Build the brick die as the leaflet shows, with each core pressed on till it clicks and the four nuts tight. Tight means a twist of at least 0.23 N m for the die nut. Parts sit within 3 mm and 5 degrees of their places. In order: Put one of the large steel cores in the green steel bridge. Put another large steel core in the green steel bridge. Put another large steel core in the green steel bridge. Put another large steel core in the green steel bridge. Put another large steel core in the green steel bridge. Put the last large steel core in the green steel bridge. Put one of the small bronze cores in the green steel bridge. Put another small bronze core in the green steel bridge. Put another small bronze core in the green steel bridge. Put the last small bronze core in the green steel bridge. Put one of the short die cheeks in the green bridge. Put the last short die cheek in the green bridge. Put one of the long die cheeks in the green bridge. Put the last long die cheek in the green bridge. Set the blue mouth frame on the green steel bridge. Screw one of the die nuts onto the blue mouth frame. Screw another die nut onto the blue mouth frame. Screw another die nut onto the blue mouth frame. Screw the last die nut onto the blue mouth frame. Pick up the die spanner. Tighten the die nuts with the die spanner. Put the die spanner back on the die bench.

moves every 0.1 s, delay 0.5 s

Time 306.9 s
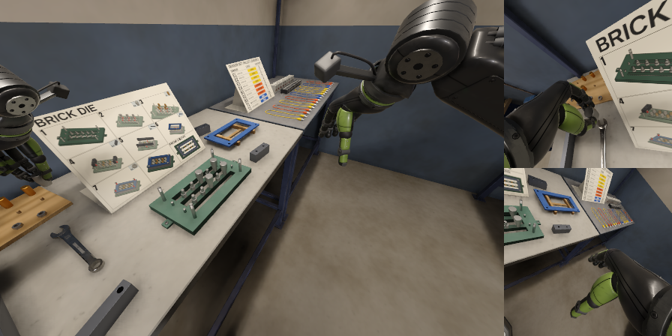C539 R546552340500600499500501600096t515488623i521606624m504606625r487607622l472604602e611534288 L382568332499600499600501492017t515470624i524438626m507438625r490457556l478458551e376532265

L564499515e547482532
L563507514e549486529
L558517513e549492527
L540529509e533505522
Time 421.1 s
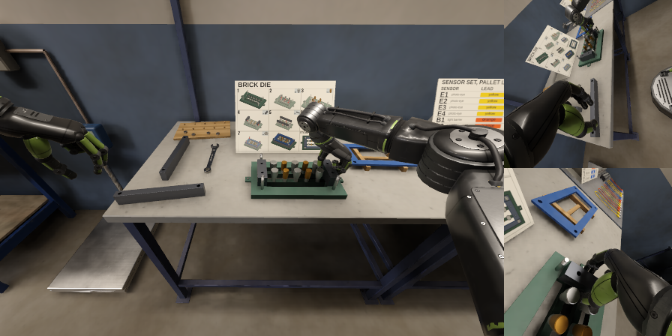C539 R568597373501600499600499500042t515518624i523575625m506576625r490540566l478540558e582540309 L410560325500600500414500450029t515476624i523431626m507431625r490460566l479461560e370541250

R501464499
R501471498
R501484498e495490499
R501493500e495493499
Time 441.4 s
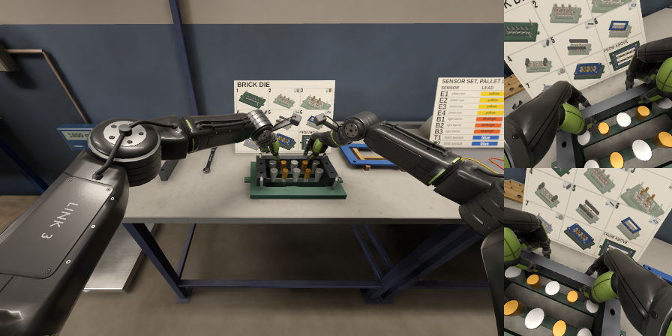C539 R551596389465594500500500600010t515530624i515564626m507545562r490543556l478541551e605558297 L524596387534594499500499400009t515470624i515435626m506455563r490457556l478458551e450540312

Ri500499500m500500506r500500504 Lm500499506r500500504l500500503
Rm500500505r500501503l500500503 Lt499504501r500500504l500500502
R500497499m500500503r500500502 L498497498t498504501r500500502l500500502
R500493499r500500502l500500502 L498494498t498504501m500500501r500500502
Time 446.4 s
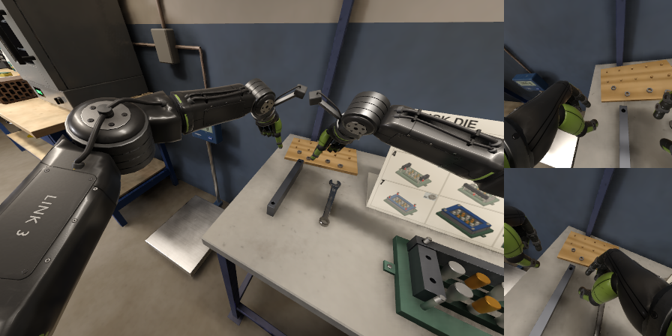C539 R550578370470594517550500587015t515526624i515568625m506544574r490540566l478539559e610547291 L524578387533594499500499400016t515475625i515431626m507457574r490460566l478460559e450531310

hold
hold
R491498503t500494500i500506500 L498499490t500504500i500496500
R483498506500498500500 L497499480500498500500t500506500i500494500
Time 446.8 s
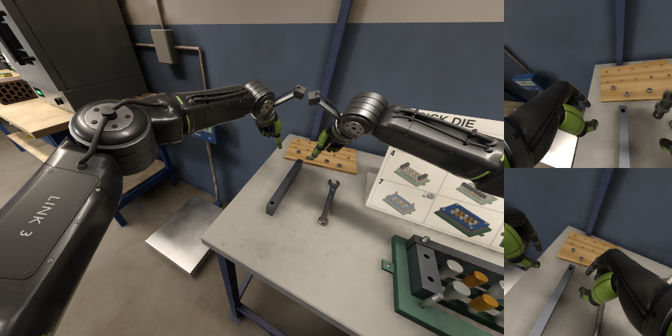C539 R550578370470594517550500587015t515526624i515568625m506544574r490540566l478539559e610547291 L523578387533594499500499400016t515475625i515431626m507457574r490460566l478460559e450532310

R481498506500488500500 L495498472500489500500i500495500
R485498505500477500500 L495498467500479500500
R489499505500472500500 L497498463500473500500e508471487
R489499505501469500500 L497499461500469500500m500500501e517472486
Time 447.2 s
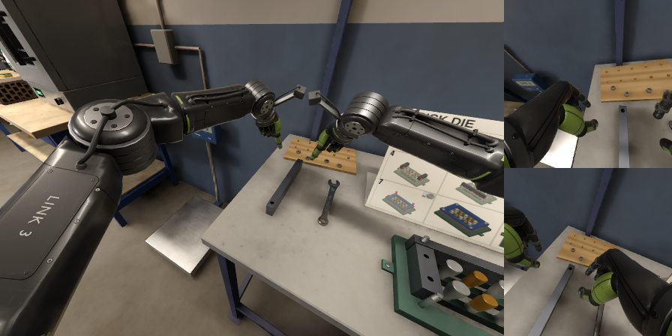C539 R549578371470594517550500587017t515524624i515570625m506544574r490540566l478539559e609547292 L523578386533594499500499400017t515476625i515431626m507457574r490460566l478460559e448531310

R488501505501468500500 L495502462500468500500e519484490
R487503506500468500500 L495506463499469500500e518501499
R487506506500469500500 L496513466499470500500e518517507
R489507505501469500500 L496519471499470500500e521527511
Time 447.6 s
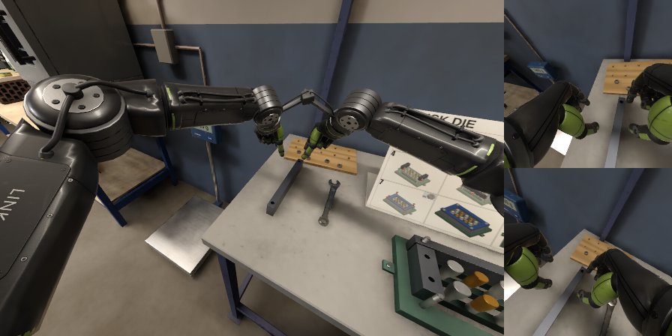C539 R543578374467594507523501597024t515520624i515574625m506544574r490540566l478539559e608548294 L522578373532594508527499404025t515481625i515426626m507457574r490460566l478460559e447520306

R492510504501468500500 L498523479500474501500e521532511
R494510502501468500500 L500524489500481501500e519533510
R495511501501468500500 L500522495499490500500e511530509
R496512501501469500500 L499516498e503523507
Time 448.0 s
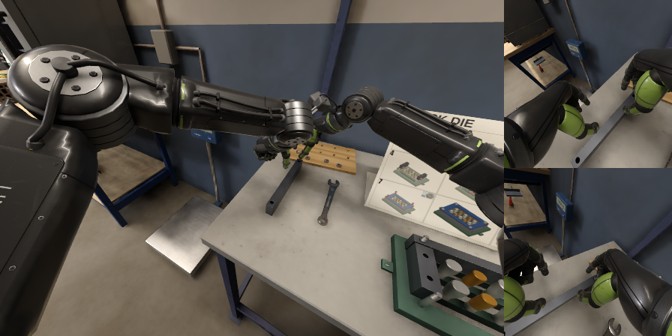C539 R537580376467594491476501597024t515520624i515574625m506544574r490540566l478539559e604552298 L520581358525594523568500426025t515481625i515425626m507457575r490460566l478460559e453518305

R496513501501474499500 L498509498e501514504
R497513500501481499500 L499502498500500500500
R499513498500489500500
R500513498
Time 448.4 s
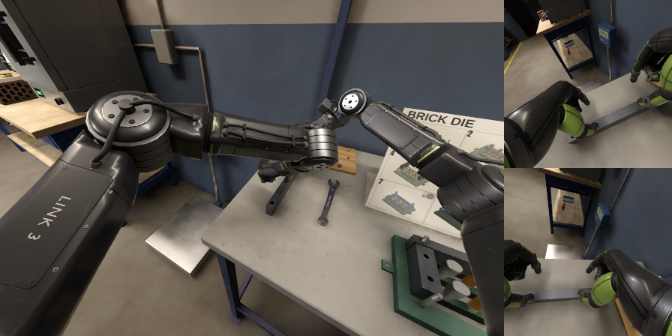C539 R535585377475594477433501575024t515520624i515574625m506544574r490540566l478539559e594556304 L519591352517594529586500448025t515481625i515425626m507457575r490460566l478460559e460531309

R500508499
hold
hold
hold
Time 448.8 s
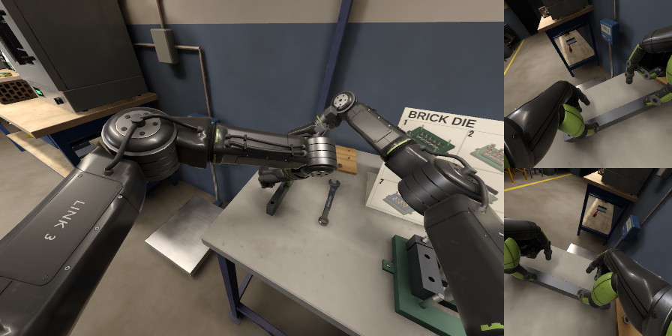C539 R534591377483594470414501551024t515520624i515574625m506544574r490540566l478539559e583557309 L519593352517594528586500449025t515481625i515425626m507457575r490460566l478460559e460534310

hold
R505502496 L505502497e505508501
R509506493 L510506494e508516502
R507510494 L508510495e507519503
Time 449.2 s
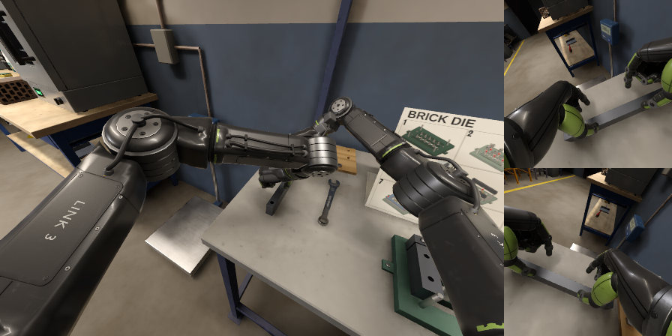C539 R534594377483594470414501551024t515520624i515574625m506544574r490540566l478539559e582558309 L519593352517594528586500449025t515481625i515425626m507457575r490460566l478460559e460534310

R501511497 L503512497e502518503
R498511499500500499500 L499512499e500514502
R498510499 L498510499e500513502
R499507498 L498506499e500512502
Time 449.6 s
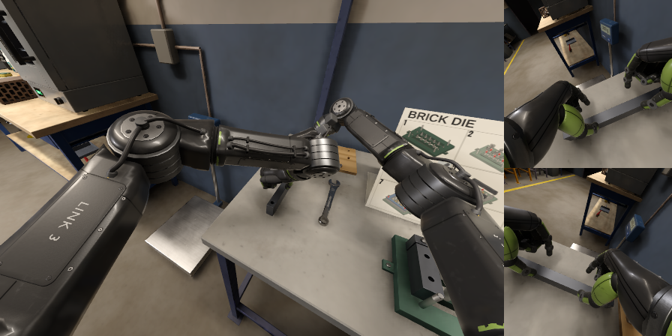C539 R537595376483594470414501551024t515520624i515574625m506544574r490540566l478539559e585560308 L522595351517594528586500449025t515481625i515425626m507457575r490460566l478460559e462538310

L499503499e499509501
R500500499 Le500507501
hold
hold
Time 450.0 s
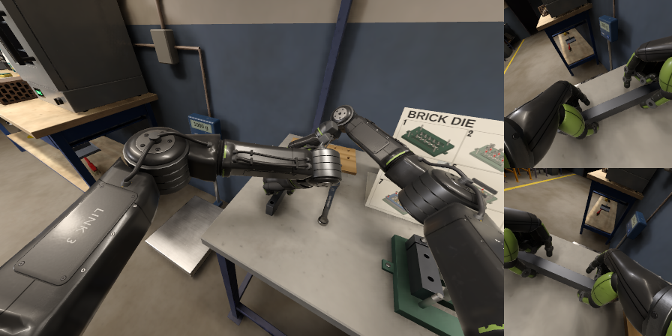C539 R537600375484594470414501551024t515520624i515574625m506544574r490540566l478539559e586562308 L522600351517594528586500449025t515481625i515425626m507457575r490460566l478460559e462544311

hold
hold
hold
Rt500505500i499497500 Lt500493500i500506500
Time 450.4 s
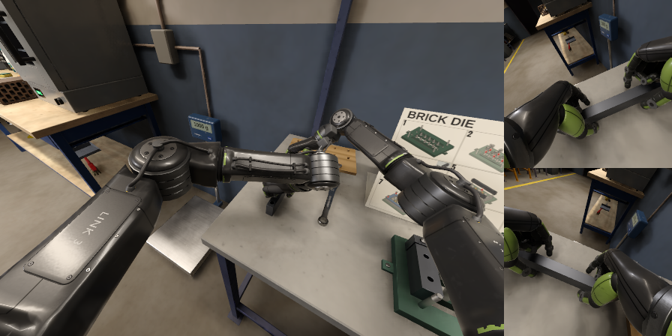C539 R537602375484594470414501551024t515520624i515574625m506544574r490540566l478539559e586563308 L522602351517594528586500449025t515481625i515425626m507457575r490460566l478460559e462548312

hold
Ri500496500 Lt500493500i500506500
Rt500504500i500496500 Lt500494500i500506500
Lt500494500i500506500
Rt500503500i500496500 Lt500494500i500506500
Rt500503500i500496500 Lt500499499i500506500
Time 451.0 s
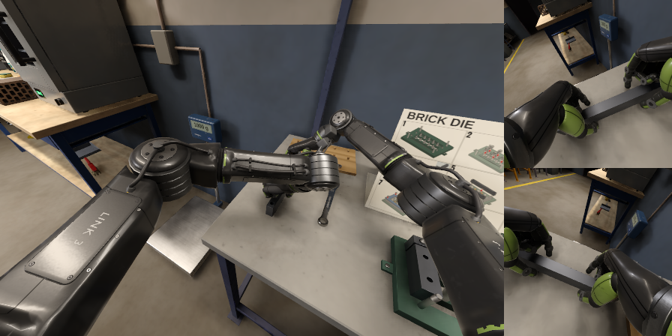C539 R537602375484594470414501551020t515523624i515573625m506544574r490540566l478539559e586563308 L522602351517594528586500449018t515476625i515430626m507457575r490460566l478460559e462548312

Rt500503500i500496500 Lt500496499i500502499
Rt500503500i500496500 Lt502482494i503516494m500500498r500500499l501500499
Rt500503500i500496500 Lt503467487i505529487m500500497r500500497l501500498
R499499498t500499500i500496500 Lt505458479i507537479m500500497l501500497
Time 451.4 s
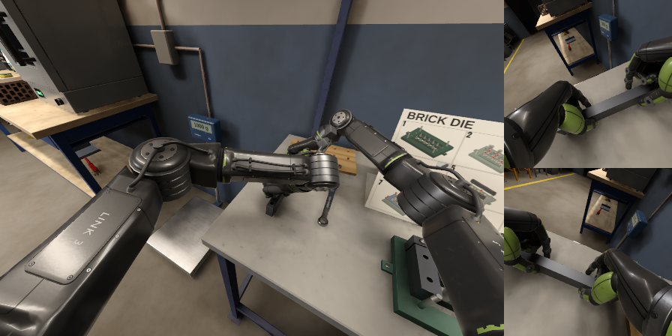C539 R537602375484594470414501551014t515527624i515569625m506544574r490540566l478539559e586563308 L522602351517594528586500449010t515471625i515436626m507457575r490460566l478460559e462548312

Rt500499500i499500500 Lt505459480i507537480m500500497r500500497
Rt501514496i502486496m500500499r500500499l501500499 Lt505460480m500500497r500500497l500500498
Rt503529489i505473488m501500497r500500497l501500497 Lm500500497r500500497l500500498
Rt505538482i508464481 Lm500500497r500500497l500500498
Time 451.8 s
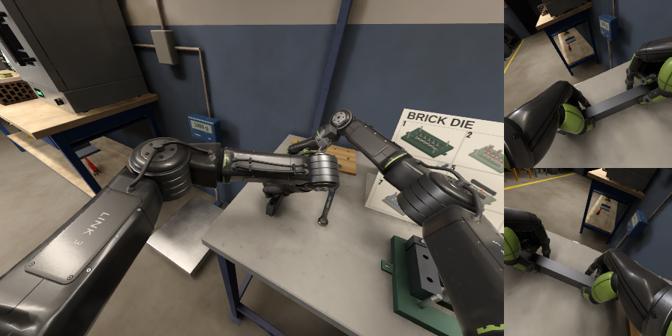C539 R537602375484594470414501551010t515530624i515565625m506544574r490540566l478539559e586563308 L522602351517594528586500449007t515470624i516438625m507457573r490460565l479460558e462548312

Ri507465481m500500497r500500497l501500497
R499498499i508465481m500500497r500500497l501500498 Lm500500497r500499497l500499498
R499497499m500500497l501500498 L498497499
R499495499m500500497r500500497l500500498 L498495499m500500497l500499498
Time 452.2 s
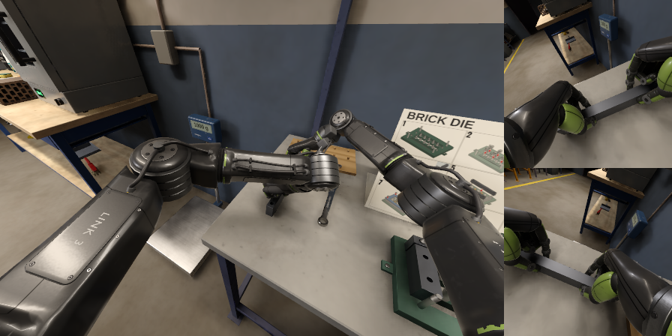C539 R537602375484594470414501551006t515532624i515563625m506544573r490540565l479539558e586563308 L522602351517594528586500449006t515469624i515439625m507456569r490460561l479460555e462548312

R499494499 L499494499m500500497r500499498
R499491498m500500497r500501497l500500498 L499491499
R499489498 L499489498m500499499r499499499l500499499
R499485498m500500497r500501498l500501498 L499486497
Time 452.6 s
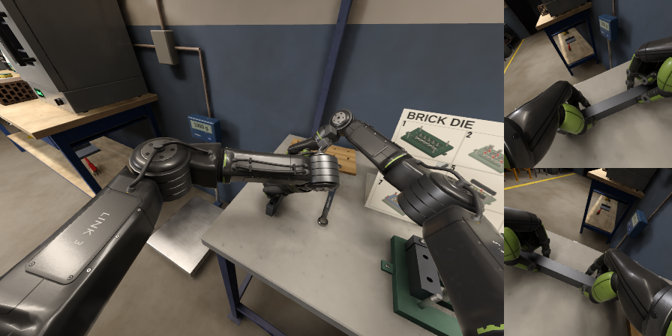C539 R537602375484594470414501551006t515532624i515562625m507544569r490540561l479539555e586563308 L522602351517594528586500449006t515469624i515439625m507456566r490459558l479459553e462548312

R498482498 L499483497
R500477497501503500500 L497478498500503500500
R502470496500507500500i507465481m500501499r499501499l500501499 L495471500500507500500
R505467493500512500500 L493468501501512500500
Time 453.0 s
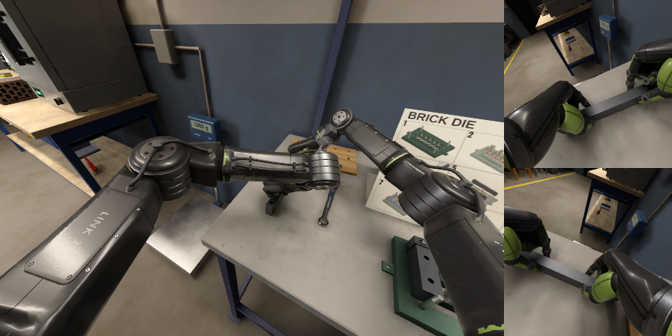C539 R537601375484594470414502552006t515532624i515562625m507544565r490541558l479539553e586563307 L522600350517594528586500449006t514468624i515438625m507456563r490458556l478459551e462547311

R506468490500515500500 L492467500501515499500e476480499
R507469488500517500500e526490485 L492468500500517499500e475483499
R506469486500517500500e526487483 L492469499500518500500e476485498
R506470483500517500500e524487483 L492470498500517500500e476485497
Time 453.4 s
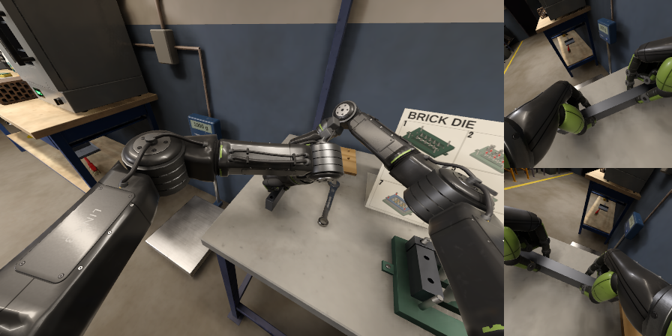C539 R538593374482594471417501556006t515532624i515562625m507544563r490541557l478540551e589559306 L522592351518594527583500445007t514468624i515438625m507455563r490458556l478458551e459543311

R505473481500516500500e522490482 L493472496500516500500e478489497
R504474481500513500500e518490484 L494475493500514500500e482491497
R503477481499509500500e513491488 L496478490500510500500e487492497
R501482484499506500500e509494491 L497481489500505500500e494493497
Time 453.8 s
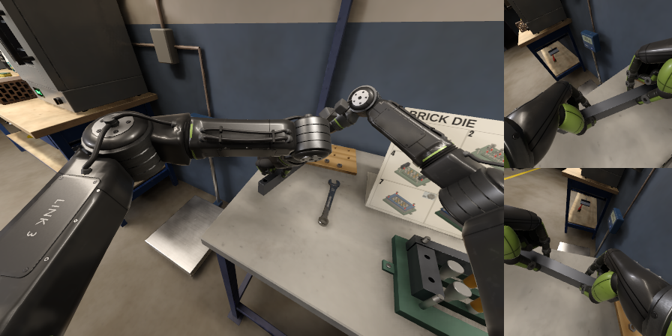C539 R540580371476594477433501574006t515532624i516563625m507545563r490542556l478541551e601554299 L519579351525594522567500426006t514468624i515438625m507455563r490458556l478458551e448534311

R500486488500502500500e505496495 L498486489e498494498
R500490493e502498498 L498491492e500497499
R500492497e500498500 L498493496e500498499
Le500498499
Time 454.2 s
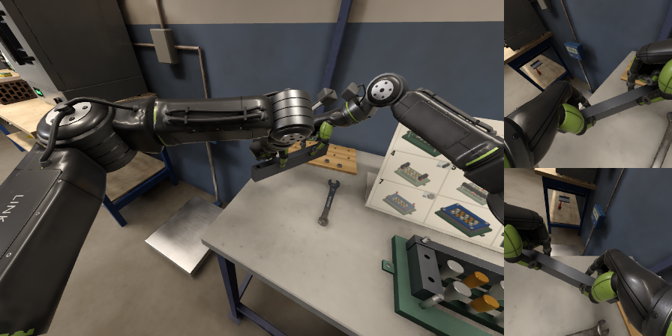C539 R542571363472594482450501586006t516532624i516563625m507545563r490542556l478541551e610550292 L518570349528594516550500413006t514468624i515438625m507455563r490458556l478458551e440530309

hold
L498496498
Lt508461480i508537479r500499500 B499498499
B496493495
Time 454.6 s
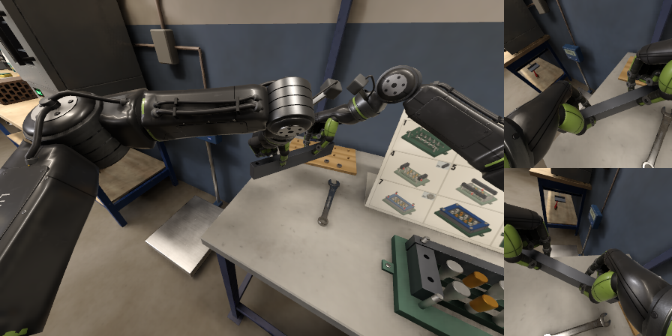C539 R543567360471594483451501587006t516532624i516563625m507545563r490542556l478541551e611549290 L517567346529594516549500413006t514468624i515438625m507455563r490458556l478458551e440528309

B492485489
L502496496501500500500 B488477484
L503495496 B483470478
B479464473
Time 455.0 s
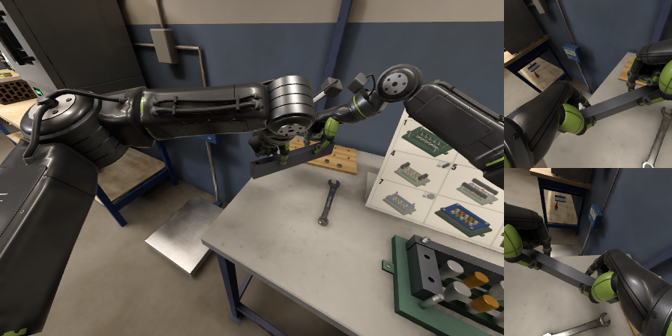C539 R543567360471594482451501587006t516532624i516563625m507545563r490542556l478541551e611549290 L518567346529594516549500413006t514468624i515438625m507455563r490458556l478458551e440528308

B476458469
B473453466
B470448463
R500496498 B468445460
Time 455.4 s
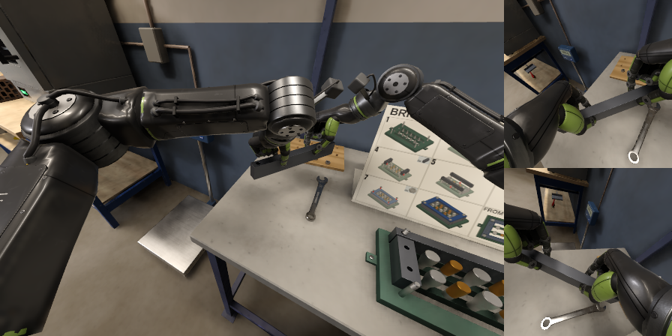C539 R543567360471594482451502587006t516532624i516563625m507545563r490542556l478541551e612548289 L518567346529594516549500413006t514468624i515438625m507455563r490457556l478458551e441528308

B466442457
B466441456
B465441457
B465441457
